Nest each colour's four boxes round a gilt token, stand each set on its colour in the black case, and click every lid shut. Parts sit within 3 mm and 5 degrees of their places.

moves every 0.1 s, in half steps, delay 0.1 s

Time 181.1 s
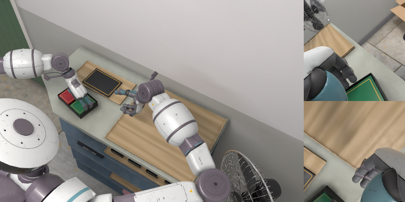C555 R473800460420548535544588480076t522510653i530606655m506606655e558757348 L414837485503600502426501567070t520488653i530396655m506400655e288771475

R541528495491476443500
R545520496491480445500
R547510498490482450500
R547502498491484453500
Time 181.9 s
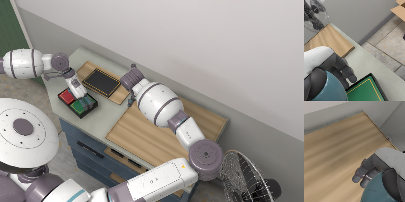C555 R495806458469595508595532493076t522510653i530606655m506606655e551738362 L414837485503600502426501567070t520488653i530396655m506400655e288771475

R534482500493494471500
R530484499495496475500
R524482500495496478500
R518486500496498480500
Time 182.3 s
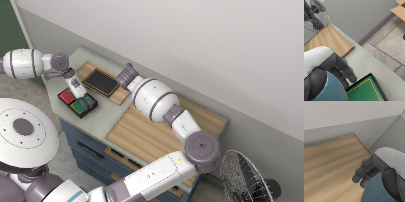C555 R504803457489599503599511496076t522510653i530606655m506606655e548732365 L414837485503600502426501567070t520488653i530396655m506400655e288771475

R516488500496498486500
R510492501498498490500
R506494500500500494500
R503498500500500497500
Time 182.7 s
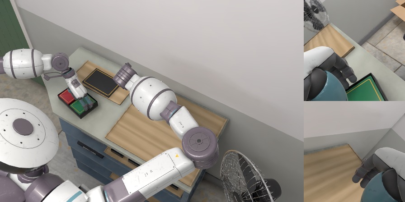C555 R507800457499600500600501498076t522510653i530606655m506606655e547729367 L414837485503600502426501567070t520488653i530396655m506400655e288771475

hold
R500500500
hold
L500498500t502500500m500496500
R492504509500502503500e492484506 L500484500t502502500i500498500m500494500
R482510521500504506500e478470523 L500462500t501502500
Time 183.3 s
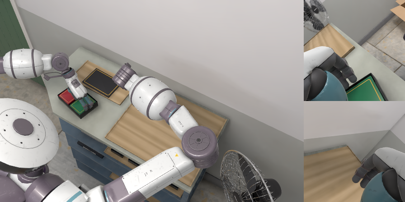C555 R507800457500600500600500498076t522510653i530606655m506606655e546728367 L414837485503600502426501567071t521488653i530396655m506398655e288771475

R474512528500506506500e474466528 L499440504502494501500t500502500i500498500
R471512531501506508500e470468532 L501428508502486501500
R473514532502508510500e477486530 L502446513502476504500
R474514530502508510500e483502530 L504474517503470505500
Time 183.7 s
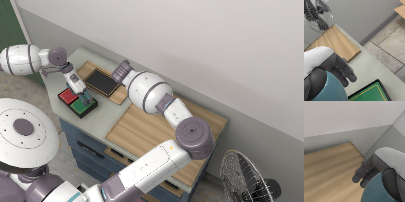C555 R501803464494600501600506493076t522510653i530606655m506606655e540722374 L414824486502600504421499562075t521490653i530394655m506394654e287767475

R474518530502506510500 L506498518503468505500
R474514533503506508500 L504500520502466504500
R473516532503508508500 L503500518500466506500
R471514531501508508500 L503500518500466506500
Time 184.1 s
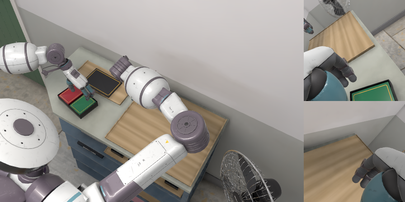C555 R495807471487599503598513488076t522510653i530606655m506606655e537726381 L415822490496600505409495540075t521490653i530394655m506394654e285767474

R473514529501506508500 L503500518502468504500
R474516530503506508500 L503500518503468505500
R474516530503508508500 L503500518502466507500
R474516530503508508500 L504500520500466506500e503494503
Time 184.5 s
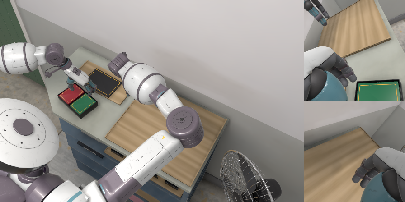C555 R489810478481598505597519483076t522510653i530606655m506606655e534730387 L415822494491599504402490516075t521490653i530394655m506394654e285766474

R471516531503506508500 L503500521500468506500e505492504
R471514531503506508500 L502500520500468506500e505494504
R473516529503508508500 L503500518499466504500
R473516532503508508500 L504500520499466504500
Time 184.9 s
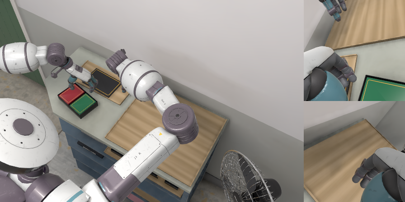C555 R483813484476597508594526477076t522510653i530606655m506606655e530734393 L415822498485599500402486491075t521490653i530394655m506394654e287765475

R473516532505508510500 L504500520500468506500
R474516530505506510500 L503500521500468506500
R474516530503506508500 L503498521498466506500
R473514529503508508500 L502498520496466505500
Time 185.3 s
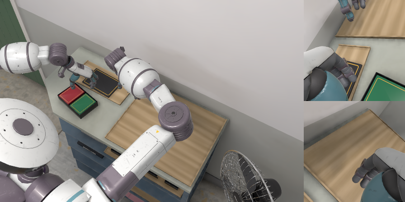C555 R476817491470595512591532473076t522510653i530606655m506606655e527738398 L416822502482598495408481466075t521490653i530394655m506394654e290766477

R471516531503508508500 L503500518499468504500
R471514531503508508500 L502502520499468504500
R473514529503508508500e485530521 L502500520496466505500
R474516530505506507500 L502500520496466505500e517494511
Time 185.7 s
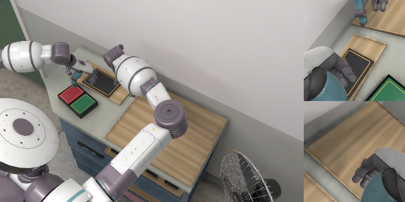C555 R470820498465592516587538468076t522510653i530606655m506606655e523743403 L416822506481597487420477444075t521490653i530394655m506394654e293766479

R474518530505506507500 L503500521496468505500
R471514531505506507500 L503498521496468505500
R473518529505506507500 L502502520496466505500
R474516530505506507500 L500500521496466502500
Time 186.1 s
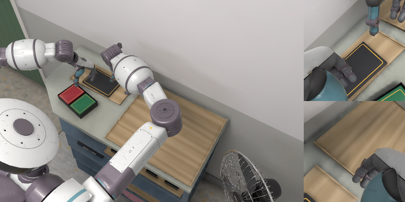C555 R464823505461590520583544466076t522510653i530606655m506606655e519748407 L417822511482596479438472427075t521490653i530394655m506394654e297766481

R471516531505506507500 L502500520496468502500
R471516531505506507500 L500500518495466503500
R471514531503506505500 L500500518495466503500
R473514529503506505500 L500500521496468502500
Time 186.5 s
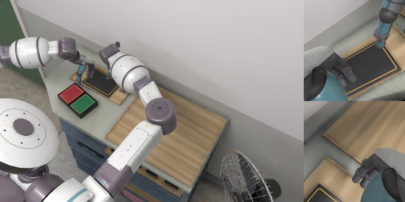C555 R457827512458587525579549463076t522510653i530606655m506606655e513752412 L417822515488595470459468414075t521490653i530394655m506394654e300766483

R474516528503506505500 L500500521496468502500e512494508
R478514526503506505500 L502500520494466500500
R483508517 L502500520494466500500
L500500518494468500500
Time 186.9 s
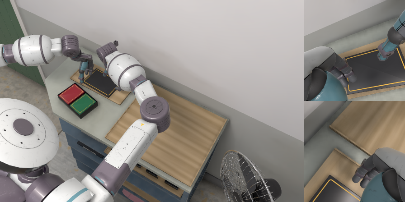C555 R452830518455585528576553461076t522510653i530606655m506606655e509755415 L418822519496593464482464408075t521490653i530394655m506394654e303766485

R500502500503500500500 L500500518494468500500
L500500518494466500500
L499500520496466499500
L499502520496466499500
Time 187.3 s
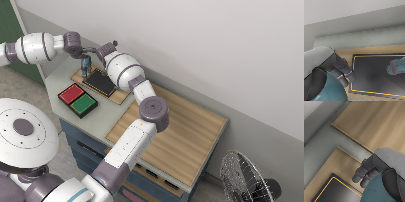C555 R451830519455585529576553462076t522510653i530606655m506606655e509756415 L418822523506591460506459409075t521490653i530394655m506394654e306767486

L499504520496466499500
L500506521496468499500e507500504
L499510523496468499500e507498504
L499512523494466498500e507498504
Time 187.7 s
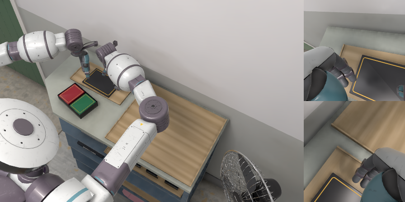C555 R451830519455585529576553462076t522510653i530606655m506606655e509755415 L419823528517590459528456415075t521490653i530394655m506394654e308767487

R500500500 L500514524495466496500e506508502
L500514524497466497500e506508502
L499516523497466497500
L499514523495468496500
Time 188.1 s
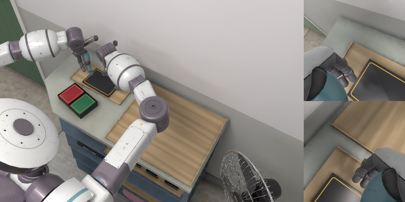C555 R451830519455585529576553462076t522510653i530606655m506606655e509756415 L419826533530588462548452427075t521490653i530394655m506394654e309768488

L499514523497468495500
L500512521498468496500
L500510518497474497500
L500508513498482499500
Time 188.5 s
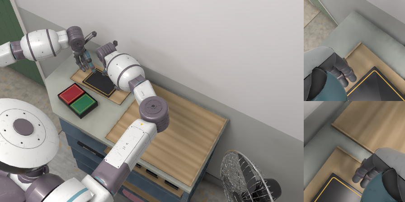C555 R451830519455585529576553462076t522510653i530606655m506606655e509755415 L419829538541585468562448442075t521490653i530394655m506394654e311770488

L499506507501488498500
L500502503
L500500500500500500500
hold
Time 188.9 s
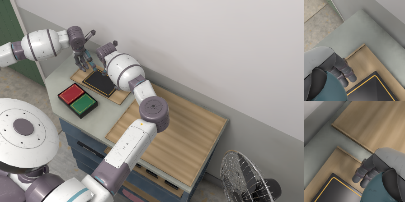C555 R451830519455585529576553462076t522510653i530606655m506606655e509755415 L420830540544585471566447446075t521490653i530394655m506394654e311770488

hold
R497516500 L501516498
R493536502 L501540498
R493544502 L501550498e504510501
R496538502 L502542501
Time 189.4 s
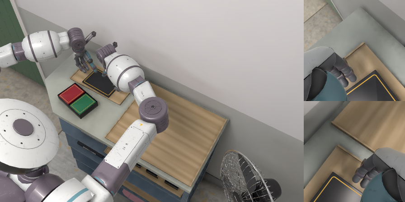C555 R450835519455585529576553462076t522510653i530606655m506606655e508759416 L420835539544585471566447446076t521490653i530394655m506394654e311772488

R499528502500498500500 L502526501
R500522500 L500522497
R501512498500500500500 L498514499
hold
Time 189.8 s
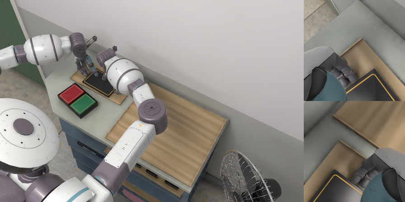C555 R450841519455585528576553462076t522510653i530606655m506606655e508762416 L420841540544585471566448446075t521490653i530395655m506394654e311773488

R500502500 L501508498i500498500m500499500
hold
Li500497500m500498500
Li500496500
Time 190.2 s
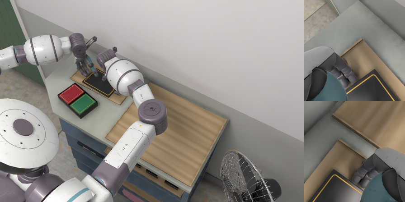C555 R450841519455585528576553462076t522510653i530606655m506606655e508762416 L420841540544585472566448446075t521490653i530396655m506395654e311773488

R500502503 L501506498
R500506503 L501502498i500496500m500498500
R500510500 L501500498i500496500
R500508500 L500500500i500496500
Rm500501500
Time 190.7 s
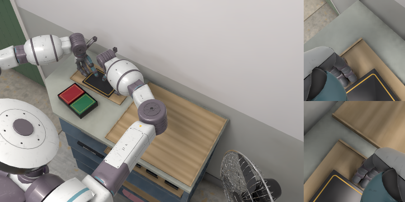C555 R451842519456585528576553462075t522510653i530605655m506605654e508762416 L420840539544585471566448446077t521490653i530394655m506393654e311773488

Lm500501500
hold
R499504502i500502500 L500500500
R495498503i500503500m500502500 L501496498
R493494505 L505494497
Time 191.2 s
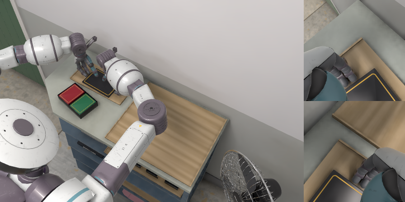C555 R450841519456585528576552462076t522510653i530606655m506606654e507762416 L420840539544585471566448446077t521490653i530392655m506394654e311773488

R490494505 L508494497i500501500
R490496505i500499500m500499500 L510496495i500502500
R492498506m500499500 L510498495
R492500506 L511500493498500499500i500502500
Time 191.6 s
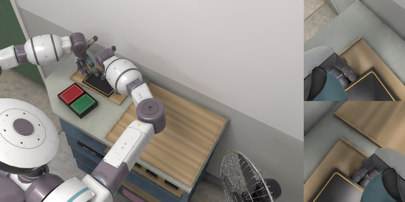C555 R449840520456585528576552462078t522510653i530608655m506608654e506762417 L421839538544585471566448446078t521490653i530392655m506391654e312773489

R490500505i500497500 L511502493i500503500
R490502505 Lm500505500
Ri500497500m500495500 Li500504500m501506500
R495502503m500494500 L507502495m501507500
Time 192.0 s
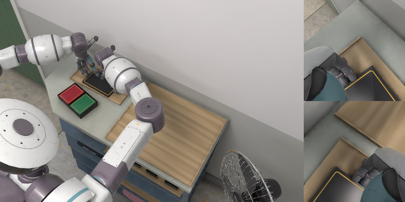C555 R448840520456585528576552461079t522510653i530608654m506610654e505761418 L422839538544585471567448446080t521490653i530391654m506389654e313773489

R495498503i501496500m500493500 L507498495i500505500m501508500
R493490502m500492500 L507490495m500509500
R493476502i500495500 L508476497i500506500m500510500
R493464502m500490500 L508464497
R493458502i500494501 L508456494i500506500m500511499e503484503
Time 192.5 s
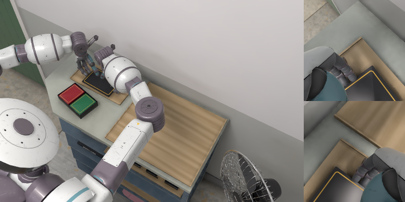C555 R448837520456585528576552461079t522510653i530608654m505611655e505759418 L422836538544585471567448447079t521490653i530392654m506390655e313772489

R493456502m501489499 L508454494i500506500e499478502
R492458503i500494500m501488499 L508460497m501512499e503486503
R490470502 L508470497e502492501
R492484503i500494500m501487499 L510484495i500506500m501512499
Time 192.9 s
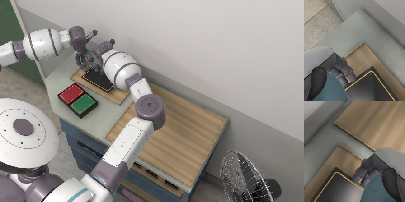C555 R448827520457586528576551461078t522510653i530607655m505610655e505754417 L422826538543585472567448446078t521490653i530393654m506391655e312769489

R492496503i500494500m501487498
Rm501487498 Lm501513498
Ri500494500m501486498
R487500500i500494500m501486498 L506500490m501514498
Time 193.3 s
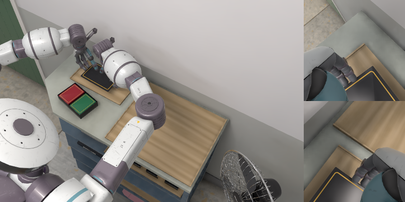C555 R449827520457586528576551461078t522510653i530607655m506609655e505754417 L422825538543586472567448447078t521490653i530394654m506392654e313768489

R475500486502502504500i500494500m501486498 L497500479498504496500i500506501
R461500472m501485498 L485500466
R448500456505504504500 L472500453498506496500m500515498
R439500445505506504500m501485498 L464500440498508496500i500506500
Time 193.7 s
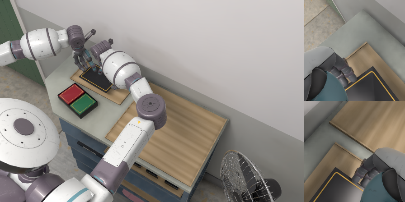C555 R445827515457586528576551460077t522510653i530606655m506608654e507753416 L418825534543586471566449445077t521490653i530394655m506392654e306768486

R433500437502508504500 L458500432497510497500
R430500435502508504500e507494495 L456502431495510496500m501515498
R430500435502506504500m501484498e501490498 L456504431495510496500m501516498
R430500435502506504500 L455502430495510496500
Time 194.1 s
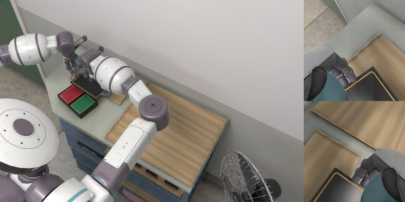C555 R432827501459586532573551455077t522510653i530606655m506608654e509751415 L407825521541586469563449441077t521490653i530394655m506392654e293767479

R430500435502508504500 L456502428495510496500i500505499
R431502436500508506500m501483498 L456502428495510496500m501517498
R434502441502506507500i499495500 L459502434495510496500
R442502451503504505500 L466502442495508496500
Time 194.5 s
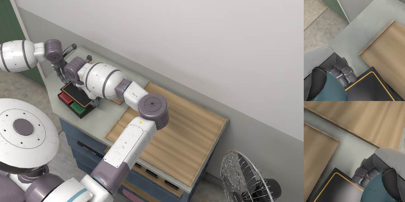C555 R420827486461586534570551450077t522510653i530606655m506608654e508751416 L395825508539586467559450437077t521490653i530394654m506392654e280765469

R453500463502504504500 L476504454494506495500i500505500
R464500477m501482498 L489504467494506495500m501517498
L500502479
R489500504m501481497 L508502488m501518498
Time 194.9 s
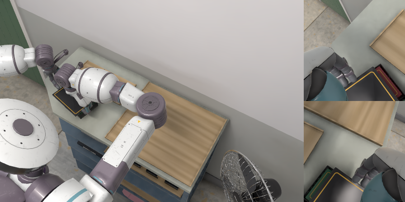C555 R412827478463586534569551449077t522510653i530606655m506608655e506751417 L389825501538586465557449435077t521490653i530394654m506392654e274763464

hold
Rm501480497 Li500504501
Lm500519498
R494502510 L511502496
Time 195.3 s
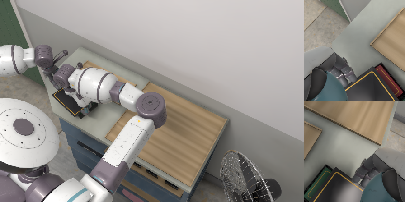C555 R412827478462586534569551448077t522510653i530606655m505608655e506751417 L389826500538586465557449436077t521490653i530394655m506392655e274763464

R503506524m502480497 L522508508
R513512534 L530514517m501520497
R514518536m502479496 L531522519
R508522528i500495499m501479496 L526524512i501504499
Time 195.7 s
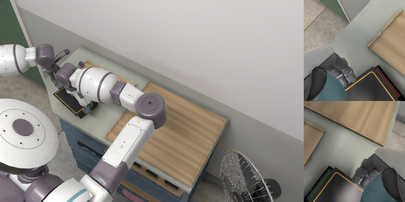C555 R415829481462586534569550448077t522510653i530606655m506608655e506752417 L391827504538586465557449436077t521490653i530394655m505392655e278765468

R499522517 L518524500497502497500
R491520508506494505500i500496500 L511522493497508497500m501521496
R489518504506482505500 L506522490497518495500e498496499
R490522502505476504500i500497501m501480497 L506522490497524495500
